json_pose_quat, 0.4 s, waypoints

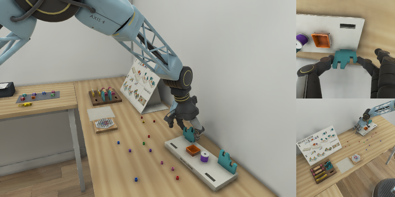R 860 -221 74, 35 -3 -94, 9 100 0, 63, tips 0 -45 175, 30 95 176, 0 42 177, -30 94 176. Base. Camera 283 -665 529, 56 73 -40, 80 -61 2
{"arm": {"position": [0.860, -0.221, 0.074], "rotation": [0.176, 0.045, 0.983, -0.006], "gripper": 0.063, "thumb": [0.000, -0.045, 0.175], "index": [0.030, 0.095, 0.176], "middle": [0.000, 0.042, 0.177], "ring": [-0.030, 0.094, 0.176]}, "base": [0.000, 0.000, 0.000]}

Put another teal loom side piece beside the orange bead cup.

{"arm": {"position": [0.860, -0.220, 0.061], "rotation": [0.173, 0.045, 0.984, -0.006], "gripper": 0.048, "thumb": [0.000, -0.021, 0.171], "index": [0.030, 0.094, 0.176], "middle": [0.000, 0.008, 0.168]}}
